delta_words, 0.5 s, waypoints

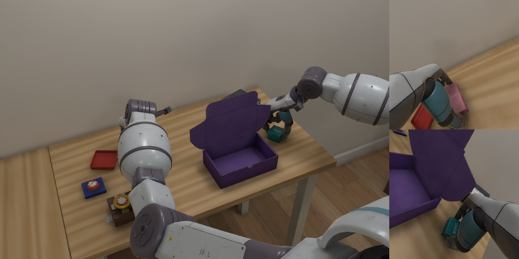R 275 885 1047, 9 99 -6, -80 11 59, 28, tips 21 24 153, 22 89 154, 9 56 79. L -243 893 999, -1 100 0, 63 1 -78, 63, tips 21 -5 153, 22 -122 155, 9 -54 93. Base. Camera 1716, -2 64 77, 100 3 0

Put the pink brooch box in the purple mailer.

R down 1 tipaway 0 close 15t501513498i502486497m500500500 L right 0 tipaway 0 close 8t500493500i500498500m500500500 B500500500
